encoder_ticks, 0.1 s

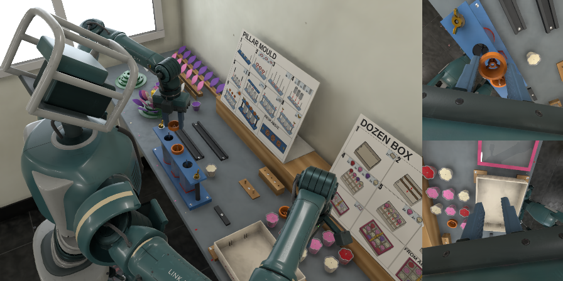R joints 120 75 -107 107 -79 100 -78, 399 -384 230, -1 0 -100, -94 -34 1, 28. L joints 122 58 -115 128 -76 82 -70, 351 222 182, 1 0 -100, 71 -71 0, 41. Torso joints 365. Base. Camera -9 -725 992, 35 66 -66, 88 -48 -1
3417,2898,830,3265,1150,3184,1164,28,3434,2710,736,3502,1183,2981,1252,41,365,0,0,2048

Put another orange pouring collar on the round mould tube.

3417,2898,830,3264,1149,3184,1164,28,3442,2746,734,3535,1178,2994,1253,31,365,0,0,2048
